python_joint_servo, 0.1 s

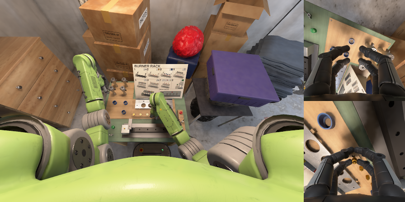R joints -30 -29 57 72 137 123 16, 374 -31 46, 0 0 -100, -87 49 0, 0, tips 18 -7 144, 18 6 144, -18 13 146, -18 -13 146. L joints 18 -4 67 50 119 150 -60, 510 341 189, 0 0 -100, 94 34 0, 22, tips 18 19 146, 18 -19 146, -18 -19 146, -18 19 146. Torso joints 782. Base. Head 0 62. Camera 98 1 804, 47 0 -88, 0 -100 0
right.servo_j([-0.516, -0.505, 0.990, 1.250, 2.393, 2.154, 0.278])
right.gripper.move(0.000)
right.move_thumb(0.018, -0.007, 0.144)
right.move_index(0.018, 0.006, 0.144)
right.move_middle(-0.018, 0.013, 0.146)
right.move_ring(-0.018, -0.013, 0.146)
left.servo_j([0.322, -0.062, 1.174, 0.871, 2.071, 2.610, -1.052])
left.gripper.move(0.022)
left.move_thumb(0.018, 0.019, 0.146)
left.move_index(0.018, -0.019, 0.146)
left.move_middle(-0.018, -0.019, 0.146)
left.move_ring(-0.018, 0.019, 0.146)
torso.move(0.782)
base.move(0.000, 0.000, 0.000)
head.move(-0.002, 1.083)

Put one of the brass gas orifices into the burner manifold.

right.servo_j([-0.599, -0.576, 1.102, 1.283, 2.318, 2.273, 0.155])
right.gripper.move(0.009)
right.move_thumb(0.018, -0.013, 0.146)
right.move_index(0.018, 0.012, 0.147)
right.move_middle(-0.018, 0.013, 0.147)
left.servo_j([0.323, -0.063, 1.175, 0.871, 2.071, 2.610, -1.052])
